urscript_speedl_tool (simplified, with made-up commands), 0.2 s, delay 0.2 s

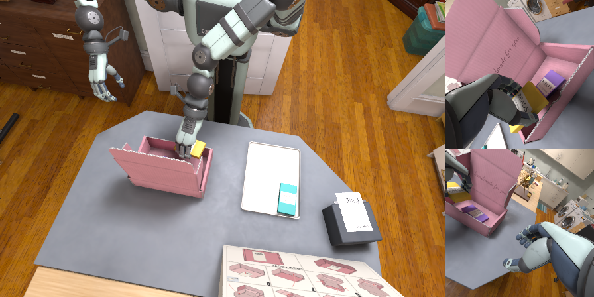R -303 591 509, 33 94 -9, -27 0 -96, 45, tips 13 11 104, 17 68 105, 3 68 105, -11 69 102. L -80 650 353, 0 100 1, 35 -1 94, 50, tips 13 -5 104, 17 -66 105, 3 -67 105, -10 -67 102. Base. Camera 765, 4 88 47, 100 -5 0

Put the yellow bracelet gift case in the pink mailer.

right: speedl(in_tool([0.000, 0.000, 0.000, 0.00, 0.00, 0.00]), a=5)
right: rq_move(114)
right: set_thumb([0.000, 0.000, 0.000])
right: set_index([0.000, 0.000, 0.000])
right: set_middle([0.000, 0.000, 0.000])
right: set_ring([0.000, 0.000, 0.000])
left: speedl(in_tool([0.044, -0.062, 0.128, 0.00, 0.00, 0.00]), a=5)
left: rq_move(145)
left: set_thumb([0.000, 0.000, 0.000])
left: set_index([0.000, 0.000, 0.000])
left: set_middle([0.000, 0.000, 0.000])
left: set_ring([0.000, 0.000, 0.000])
set_base([0.000, 0.000, 0.00])
